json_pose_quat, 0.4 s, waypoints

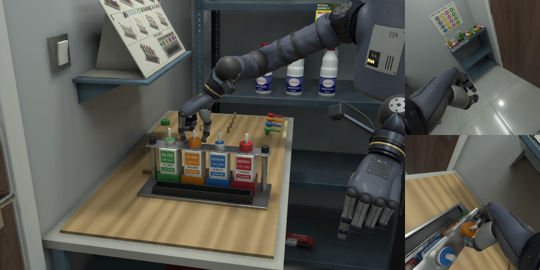R 584 -187 160, 0 -1 -100, 98 -17 0, 23, tips 15 18 124, 15 69 126, 6 43 75, -10 40 66, -21 39 59. L 499 410 202, 24 -5 -97, -69 -71 -14, 0, tips 15 -37 124, 17 -57 126, 6 -44 74, -10 -40 66, -21 -39 60. Base. Camera 915 931 610, -29 -89 -35, -95 31 -1
{"right": {"position": [0.584, -0.187, 0.160], "rotation": [0.002, 0.766, 0.643, -0.005], "gripper": 0.023, "thumb": [0.015, 0.018, 0.124], "index": [0.015, 0.069, 0.126], "middle": [0.006, 0.043, 0.075], "ring": [-0.010, 0.040, 0.066], "little": [-0.021, 0.039, 0.059]}, "left": {"position": [0.499, 0.410, 0.202], "rotation": [0.025, -0.917, 0.378, -0.123], "gripper": 0.000, "thumb": [0.015, -0.037, 0.124], "index": [0.017, -0.057, 0.126], "middle": [0.006, -0.044, 0.074], "ring": [-0.010, -0.040, 0.066], "little": [-0.021, -0.039, 0.060]}, "base": [0.000, 0.000, 0.000]}

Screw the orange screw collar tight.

{"right": {"gripper": 0.005, "thumb": [0.016, 0.043, 0.119], "index": [0.019, 0.045, 0.117], "middle": [0.006, 0.044, 0.070], "ring": [-0.010, 0.040, 0.062], "little": [-0.020, 0.039, 0.056]}, "left": {"little": [-0.021, -0.039, 0.059]}}
